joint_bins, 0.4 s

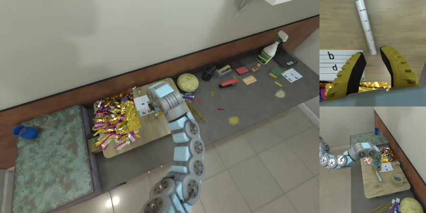R joints -10 8 32 23 64 -38 87, 611 -130 818, 0 0 -100, -97 -24 0, 33. Torso joints 246. Base. Camera 279 -22 1576, 42 -16 -89, -35 -94 0

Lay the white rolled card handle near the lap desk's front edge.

121 125 126 124 118 133 120 73 128 128 128 128
